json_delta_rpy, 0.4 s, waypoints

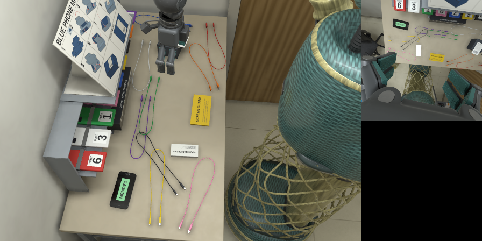R 573 130 578, 0 0 -100, 0 -100 0, 112. Base. Camera 350 830 1396, 14 -51 -85, -96 -27 0

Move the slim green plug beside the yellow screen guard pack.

{"arm": {"position": {"x": -0.1, "y": -2.7, "z": 0.7}, "rotation": {"roll": 0.2, "pitch": 0.0, "yaw": 0.0}}, "base": {"forward": 0.0, "left": 0.0, "turn_left": -11.6}}
